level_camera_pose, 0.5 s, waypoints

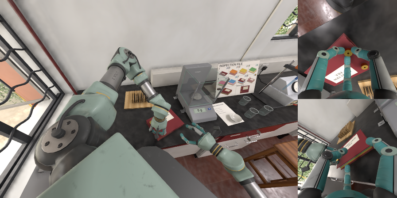R 236 548 300, -57 15 81, 24 97 -1, 69, tips 0 -8 147, 53 28 147, -51 30 147. L 57 605 306, 0 100 1, -95 0 -30, 19, tips 0 20 147, 15 -8 146, -14 -8 146. Base. Head 43 45. Camera 1527, 0 71 70, 100 0 0
R559637325443515581524597499069t500500500i500500500m500500500 L514651327500600501405500470019t500500500i500500500m500500500 B500500500 E500500

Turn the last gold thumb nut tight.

L514651326500600501488501401030t500504499i505497500m494497500
